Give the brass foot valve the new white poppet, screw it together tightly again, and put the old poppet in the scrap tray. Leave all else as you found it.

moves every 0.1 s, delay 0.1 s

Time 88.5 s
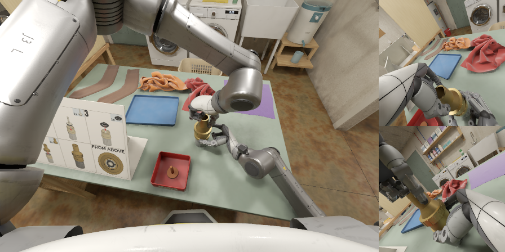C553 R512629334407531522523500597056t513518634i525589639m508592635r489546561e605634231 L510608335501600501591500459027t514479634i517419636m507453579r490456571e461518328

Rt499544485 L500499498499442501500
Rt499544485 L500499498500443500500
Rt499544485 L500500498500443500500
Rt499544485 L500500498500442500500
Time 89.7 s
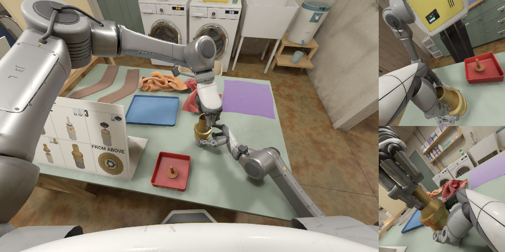C553 R513629334407531522523500597056t513518634i525589639m507592635r489546561e605634231 L512609335498600500445499584027t514479634i517419636m507453580r489457571e423533332

Rt498544485 L500498500500463498500
Rt498544485 L499498499499486498500
Rt498544485
Rt498544485
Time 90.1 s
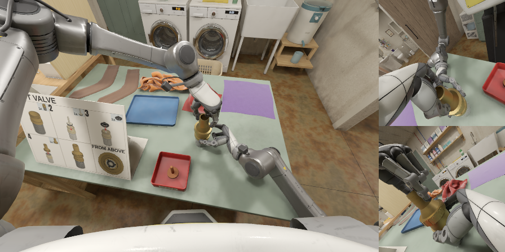C553 R513629334407531522523500597056t513518634i525589639m508592635r489546561e605634231 L512608335500600499415500553027t514479634i517419636m507453580r489457571e415530330

Rt498544485 Lt500499500i500502500
Rt498544485 Lt501496500i500505500
Rt498544485 Li500505500
Rt498544485 Lt501496500i500506500
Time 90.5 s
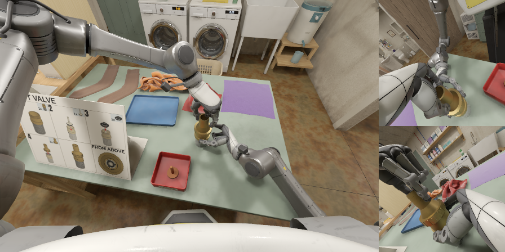C553 R513629334407531522523500597056t513518634i525589639m507592635r489546561e605634231 L512608335500600499415501553023t514477634i517423636m507453580r489457571e415530330

Rt498544485 Lt500501500i500506500
Rt498544485 Li500506500
Rt498544485 Li500506500
Rt498544485 Lt501492499i501508498
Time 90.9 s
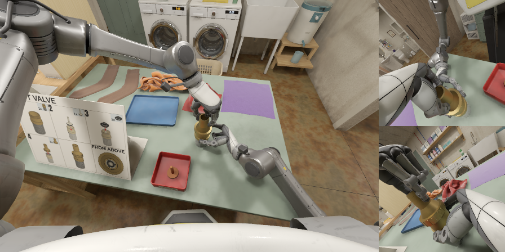C553 R513629334407531522523500597056t513518634i525589639m507592635r489546561e605634231 L512608335500600499415501553021t514478634i517429636m507453580r489457571e415530330

Rt498544485 Lt502474494i503524491m500500497r500500498
Rt498544485 Lt505459485i507538481r500500497
Rt498544485 L499499499500501500500t506454480i509542476m500500496r500500497
Rt498544485 L498498499500513500500t505453480i509543476m500500497r500500497
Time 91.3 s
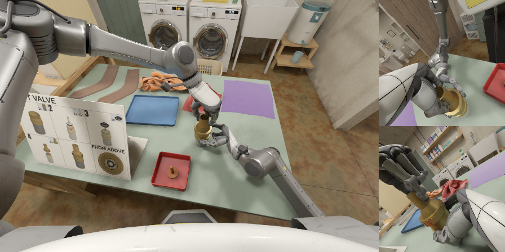C553 R513629334407531522523500597056t513518634i525589639m507592635r489546561e605634231 L512608335500600499415501553017t514475634i516431635m507453577r489456568e415531330

Rt498544485 L497497499501529500500t505454480m500500497r500500497e520508506
Rt498544485 L498498499501544500500t505456480i509545475m500500497r500500497
Rt498544485 L499498498500554501500t505456481m500500497r500499497
Rt498544485 L499498498500559501500t504457481m500500497r500499497
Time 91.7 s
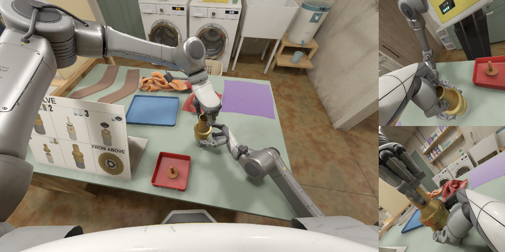C553 R513629334408531522523500597056t513518634i525589639m508592635r489546561e605634231 L512609335501600500460501591016t515472634i517429635m507453573r489456564e428535333

Rt498544485 L499498498501560501500t504457481m500500497r500499497
Rt498544485 L499498498501560501500t504457481m500500497
Rt498544485 L498498498501560502500t504457481m500500497r500499498
Rt498544485 L498498498501560502500t504457481m500499498e546485493
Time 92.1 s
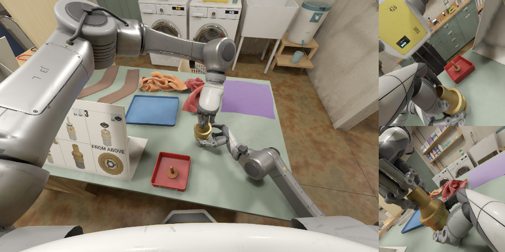C553 R512629334407531522523500597056t513518634i526589639m508592635r489546561e605634231 L511609335501600499546500589016t515473634i517429635m507452569r489455561e449534333

Rt498544485m499469491 L498498499501560501500t504457481r500498499
Rt498544485 L498498499501560501500t504457481
Rt498544485 L498498499502560501500t504457481
Rt498544485 L498497500502560501500t504457481e513472491
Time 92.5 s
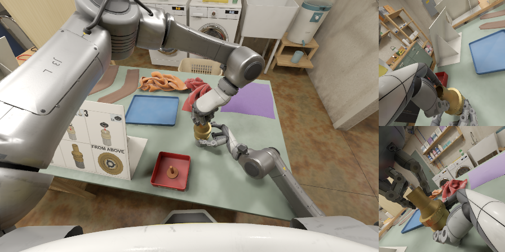C553 R512629334407531522523500597056t513518634i526589639m508592635r489546561e604634231 L511608335501600499595500531017t515473634i517429635m507452568r489453560e459528331

Rt498544485 L499498500501560501500t504457481
Rt498544485 L499498500501560501500t504457481
Rt498544485 L499497500501560500500t504457481
Rt498544485 L499498500501560500500t504457481
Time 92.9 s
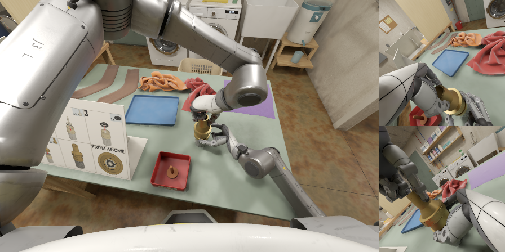C553 R512629334407531522523500597056t513518634i526589639m508592635r489546561e604634231 L511608336500600500578500437017t515473634i517429635m507452568r489453560e459514328

Rt498544485 L499498500501560500500t504457481
Rt498544485 L499497499500560499500t504457481e462479497
Rt498544485 L499498499500560499500t504457481
Rt498544485 L499498499500560499500t504457481
